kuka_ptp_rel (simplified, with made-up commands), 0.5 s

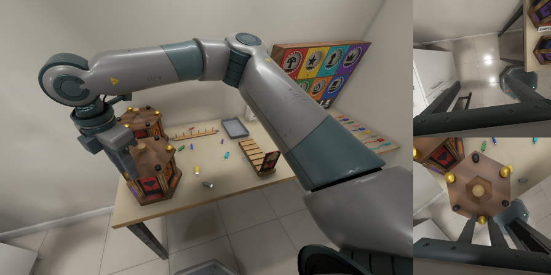R joints 105 1 -86 105 -74 90 -31, 431 126 175, 0 0 -100, -70 -71 0, 34. L joints -7 118 19 101 119 -94 18, 458 536 295, 0 0 -100, 0 -100 0, 128. Torso joints 595. Base. Head -16 42. Camera 135 -20 527, 71 -21 -67, -27 -96 0

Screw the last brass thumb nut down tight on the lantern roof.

R: PTP_REL {A1 -4.48, A2 -0.61, A3 4.56, A4 0.07, A5 -3.14, A6 5.43, A7 -57.72}
